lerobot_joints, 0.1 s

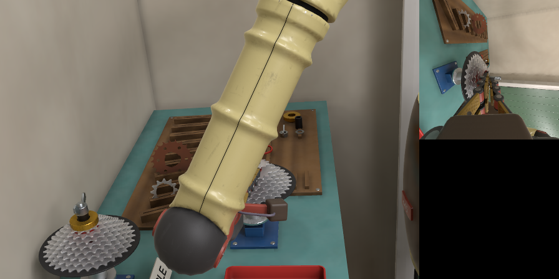R joints -34 28 67 48 -44 103 64, 478 78 140, -21 -95 -23, -4 -23 97, 1. Torso joints 254. Base. Camera 445 867 577, 9 -90 -43, -99 -4 -12
{"j1.pos": -34.0, "j2.pos": 27.9, "j3.pos": 67.4, "j4.pos": 47.7, "j5.pos": -43.7, "j6.pos": 103.5, "j7.pos": 64.4, "grip.pos": 1, "t1.pos": 254.3, "forward.pos": 0.0, "left.pos": 0.0, "turn_left.pos": 0.0}

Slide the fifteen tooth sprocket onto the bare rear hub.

{"j1.pos": -34.1, "j2.pos": 28.6, "j3.pos": 67.1, "j4.pos": 47.3, "j5.pos": -43.6, "j6.pos": 103.8, "j7.pos": 64.4, "grip.pos": 0, "t1.pos": 254.2, "forward.pos": 0.0, "left.pos": 0.0, "turn_left.pos": 0.0}
